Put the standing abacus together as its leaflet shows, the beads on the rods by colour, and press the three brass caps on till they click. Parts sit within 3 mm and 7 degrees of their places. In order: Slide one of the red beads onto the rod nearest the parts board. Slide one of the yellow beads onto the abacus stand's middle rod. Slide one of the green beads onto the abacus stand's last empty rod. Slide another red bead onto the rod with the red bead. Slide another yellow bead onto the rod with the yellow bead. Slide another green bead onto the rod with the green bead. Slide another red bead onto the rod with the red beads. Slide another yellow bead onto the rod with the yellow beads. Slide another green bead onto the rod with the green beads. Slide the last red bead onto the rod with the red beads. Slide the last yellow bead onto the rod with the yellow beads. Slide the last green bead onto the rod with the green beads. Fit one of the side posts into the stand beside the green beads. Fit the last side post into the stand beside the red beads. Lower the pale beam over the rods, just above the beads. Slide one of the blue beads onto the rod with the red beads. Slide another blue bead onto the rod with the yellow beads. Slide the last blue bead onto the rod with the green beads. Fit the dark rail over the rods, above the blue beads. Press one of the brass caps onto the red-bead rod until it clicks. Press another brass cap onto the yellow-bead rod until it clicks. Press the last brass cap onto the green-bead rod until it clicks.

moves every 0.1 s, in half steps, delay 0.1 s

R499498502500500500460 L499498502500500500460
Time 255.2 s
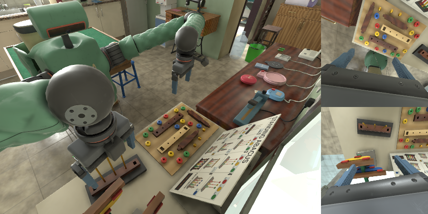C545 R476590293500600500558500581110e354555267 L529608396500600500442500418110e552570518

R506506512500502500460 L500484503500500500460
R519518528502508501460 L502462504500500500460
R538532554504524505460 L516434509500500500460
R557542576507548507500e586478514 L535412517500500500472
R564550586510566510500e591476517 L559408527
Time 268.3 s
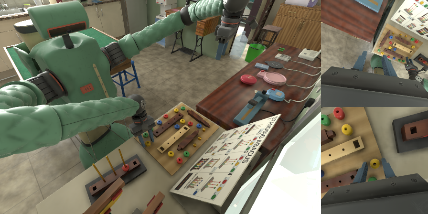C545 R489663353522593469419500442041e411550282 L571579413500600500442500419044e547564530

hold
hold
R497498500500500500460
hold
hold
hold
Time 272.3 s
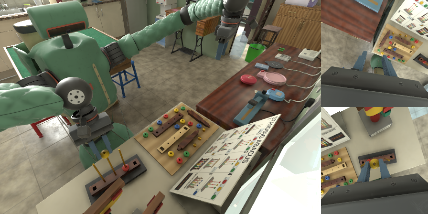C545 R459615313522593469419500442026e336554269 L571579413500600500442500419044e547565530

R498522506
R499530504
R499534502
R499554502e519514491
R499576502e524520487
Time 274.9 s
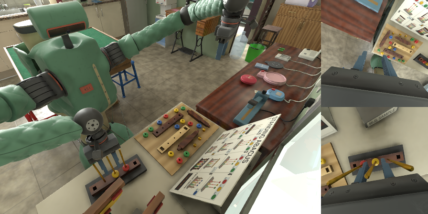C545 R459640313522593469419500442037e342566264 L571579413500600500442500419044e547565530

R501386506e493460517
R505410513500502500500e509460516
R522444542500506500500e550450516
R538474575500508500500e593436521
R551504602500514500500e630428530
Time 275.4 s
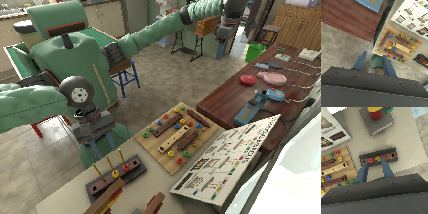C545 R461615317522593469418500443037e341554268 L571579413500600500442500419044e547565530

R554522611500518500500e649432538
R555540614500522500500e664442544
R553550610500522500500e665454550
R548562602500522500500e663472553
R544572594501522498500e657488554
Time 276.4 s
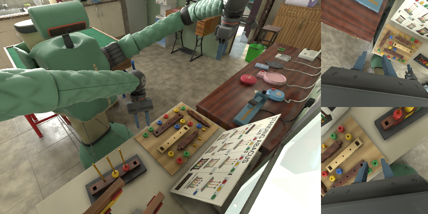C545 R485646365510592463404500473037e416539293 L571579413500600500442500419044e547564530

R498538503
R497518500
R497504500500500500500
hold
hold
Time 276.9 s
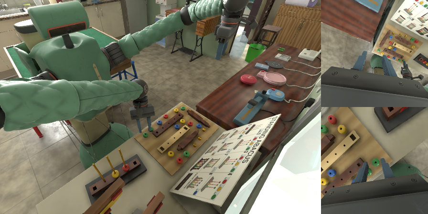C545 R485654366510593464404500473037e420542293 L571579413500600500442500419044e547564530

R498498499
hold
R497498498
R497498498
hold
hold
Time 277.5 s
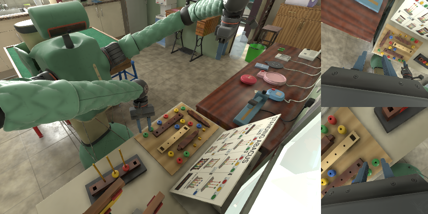C545 R485654365510593464404500473037e420542293 L571579413500600500442500419044e547564530

R497512500500500500504
R497526500
R497532500
R497528500
R497524500e519518501
R497522500e519516501
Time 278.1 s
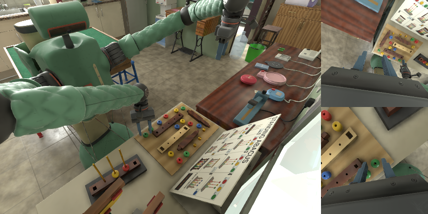C545 R485660365510593464404500473041e423546292 L571579413500600500442500419044e547564530

R497514500
hold
hold
hold
hold
hold
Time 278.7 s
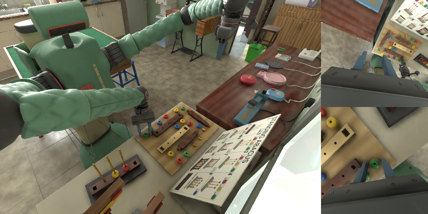C545 R485663366510593464404500473041e425547293 L571579413500600500442500419044e547564530

hold
R497496500
hold
hold
hold
R497498500500500500460
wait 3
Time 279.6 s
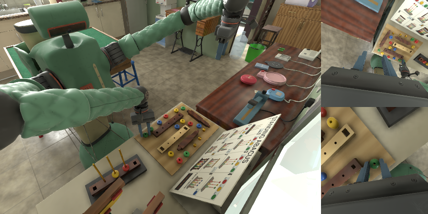C545 R485663366510593464404500473027e425547293 L571579413500600500442500419044e547564530

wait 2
R498494499
R498488499
R497470500
R497446500
R492418490500498500500e451466493
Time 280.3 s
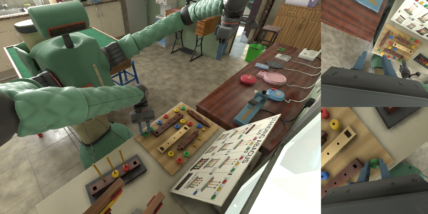C545 R485660366510593464404500473027e424546293 L571579413500600500442500419044e547564530

R484394477500494500500e422456482
R473384459500490500500e397462469
R462386442500486500500e376476457
R452400425500484500500e363492451
R449410416500482500500e359508448
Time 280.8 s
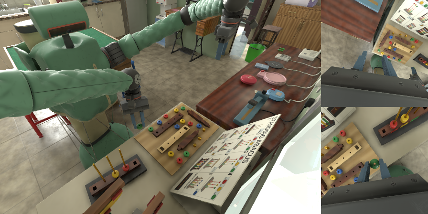C545 R478631354514593465407500463027e392535284 L571579413500600500442500419044e547564530

R445422411500482500500e360524449
R443432407499480502500e358538452
R439438402499480502500e354550454
R437446398499482502500e359562460
R434456393498484499500e357572464
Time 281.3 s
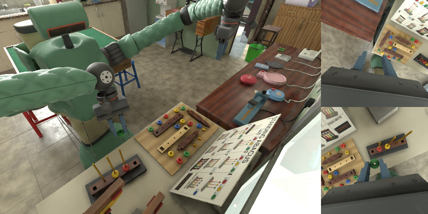C545 R464614329519593468415500448027e353545272 L571579413500600500442500419044e547565530

R434468393498488499500e369578472
R438484400500490500500e388580478
R450502418e418572484
R466518444e454554490
R484522474e483528493
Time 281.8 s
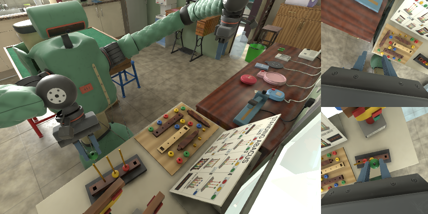C545 R451611308522593470419501442027e328561268 L571579413500600500442500419044e547564530

R496516495
R499506504
R499500504
hold
hold
hold
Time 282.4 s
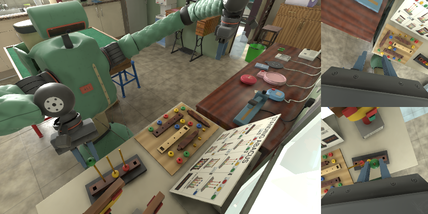C545 R450615306522593470419500442027e324565267 L571579413500600500442500419044e547565530

hold
R500498503
hold
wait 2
R498510503
R498522503
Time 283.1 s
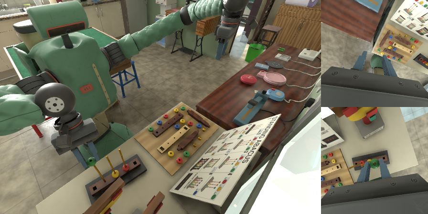C545 R450615306522593470419500442027e325565267 L571579413500600500442500419044e547565530

R498530503
R498534503
R499554502
R499576502e515522489
R499596502e519526487
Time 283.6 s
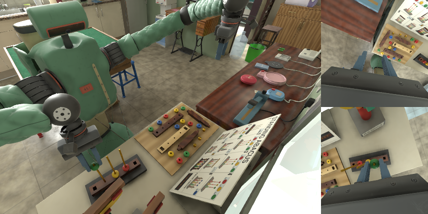C545 R450626306522593469419500442027e326568265 L571579413500600500442500419044e547565530

R499602502e523530484
R499602502e526532484
R499594502
R499572502e523540484
R499546502e518542485
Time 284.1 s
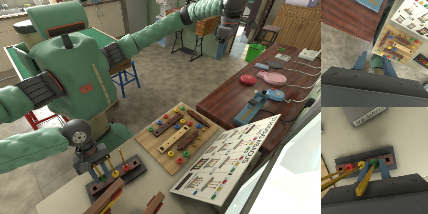C545 R450652306522593470419500442027e330576262 L571579413500600500442500419044e547565530

R497524500e511530491
Re510512497
R499496502
hold
R499496502500500500510
hold
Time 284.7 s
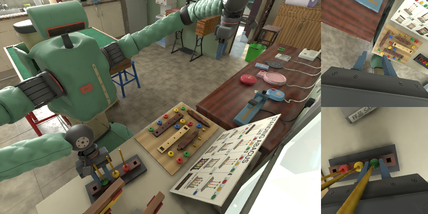C545 R450656306522593470419500442027e331582260 L571579413500600500442500419044e547564530

hold
hold
R499492502
R499472502
R499444502
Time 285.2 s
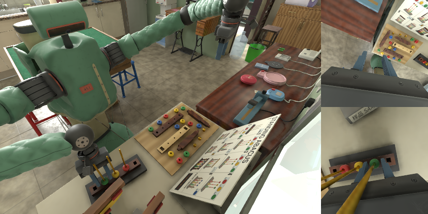C545 R450655306522593470419500442037e331582260 L571579413500600500442500419044e547564530

R499406502e493470510
R499380502e495460514
R500362503e494452515
R499370504e500452514
R504390508e506454512
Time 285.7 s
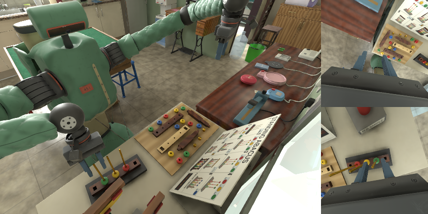C545 R450626307522593470419500442037e326572264 L571579413500600500442500419044e547565530

R511416520
R533450550
R555474582e606426508
R570492603e635418516
R576502612e649422524
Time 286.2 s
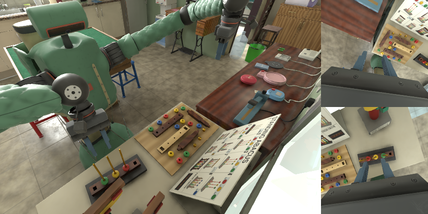C545 R458614318522593470419500442037e337560266 L571579412500600500442500419044e547564530

R575510613e652434531
R573514615e658440540
R573520612e656450546
R574524610e657460551
R574528610e657472558
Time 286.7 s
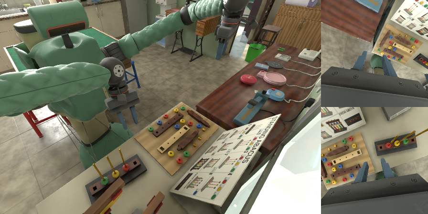C545 R480618350521593469419499442037e383539279 L571579413500600500442500419044e547564530

R572532609e652482562
R572538609e650492568
R570540605e642502572
R567546603e638512575
R568554601e636520578
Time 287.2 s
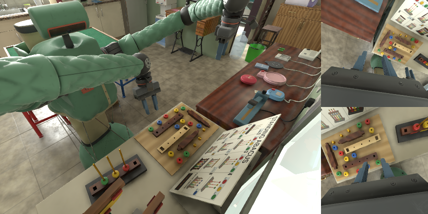C545 R499629378521593469419499442037e419535297 L571579413500600500442500419044e547564530

R563566595
R559576587
R543578564
R527576541
R510558517
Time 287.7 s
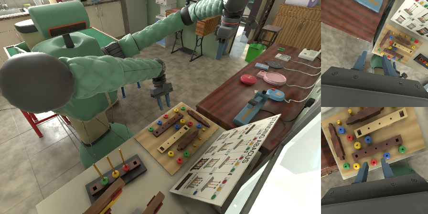C545 R512646397521593469419499442037e443542312 L572579413500600500442500419044e547564530

R501542506e529528511
R497518500
hold
hold
hold
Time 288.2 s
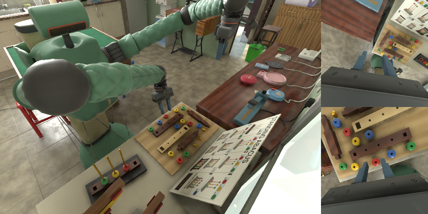C545 R513654398522593470419500442037e448546315 L571579413500600500442500419044e547564530

hold
hold
R497496498
R495496497
hold
hold
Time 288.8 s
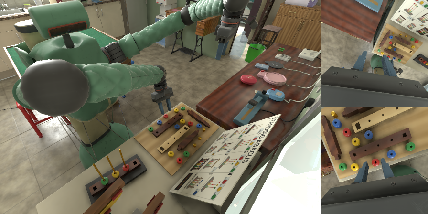C545 R512654398522593470419500442037e448546315 L571579413500600500442500419044e547564530

hold
R497512500498500499504
R496528502
R496534502
R497528500
R498524499
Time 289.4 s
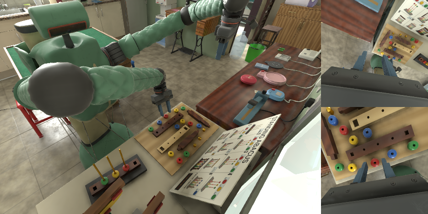C545 R512658398522593469419500442041e450549315 L571579413500600500442500419044e547564530

R496522499
R497512500
hold
R498498499
hold
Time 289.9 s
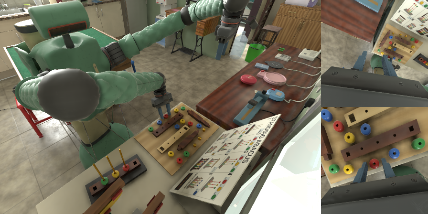C545 R512663398522592469419500442041e452551315 L571579413500600500442500419044e547564530

R498498499500500500460
R499496502
R500496503
hold
hold
R496492499
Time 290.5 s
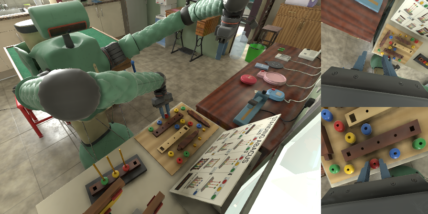C545 R513663398522593469419500442027e452552316 L571579413500600500442500419044e547564530

R496482499
R497456498
R498430496e475470494
R489404480e452456478
R477386460e429452462
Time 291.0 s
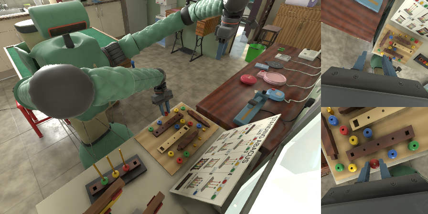C545 R512656398522593469419500442027e449547315 L571579413500600500442500419044e547564530

R461390436e411460443
R453400421e400470433
R447414409e394480428
R444424402e389490425
R440432394e382500425
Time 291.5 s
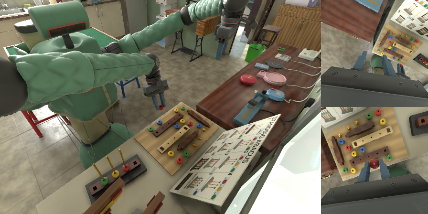C545 R502628379522593469419500442027e418535297 L571579413500600500442500419044e547564530

R436438392e378508427
R436448389e376516430
R434454388e377524436
R434460385e372534439
R432464384e371542444
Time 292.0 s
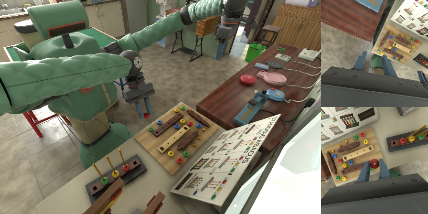C545 R486614351522593469419500442027e383539279 L571579413500600500442500419044e547564530

R430474383e373552448
R433482387e380556455
R441498403e399556463
R455512422e426552473
R472522453
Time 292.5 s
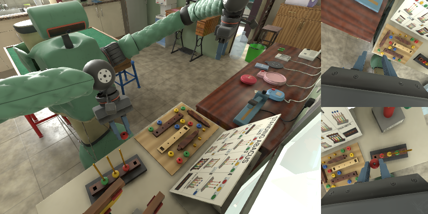C545 R470611323522593470419500442027e353552269 L571579413500600500442500419044e547565530

R488522482
R498512499
hold
hold
hold
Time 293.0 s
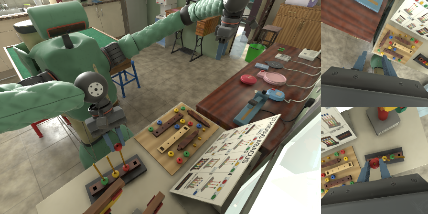C545 R468615319522593469419500442027e351555268 L571579413500600500442500419044e547565530

R497498500
hold
hold
R499498502
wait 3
R497510500
R498522503
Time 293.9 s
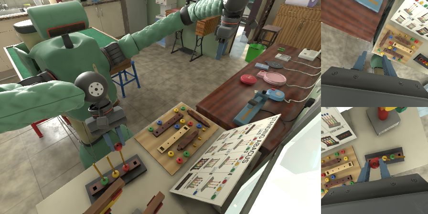C545 R468615319522593469419500442027e351554267 L571579413500600500442500419044e547565530

R498528503
R497530500
R497546500e516518491
R498564499e520522489
R497582500e526530487
